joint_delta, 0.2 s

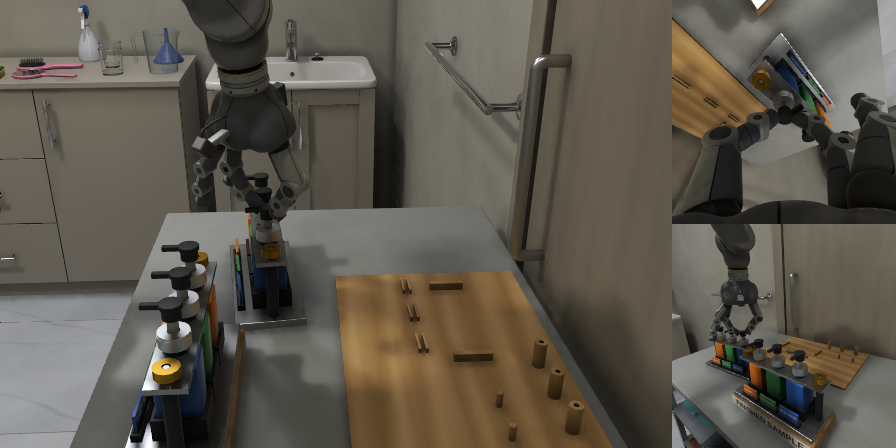R joints -21 20 11 119 2 38 -145, 462 295 165, 4 22 -97, -92 38 5, 15, tips 0 -19 174, 30 95 176, 0 20 177, -30 95 176. Torso joints 832. Camera 748 -539 537, -20 89 -42, 98 22 0

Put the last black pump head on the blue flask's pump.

R499497500501498502502486t500537479i500500500m500444461r500500500
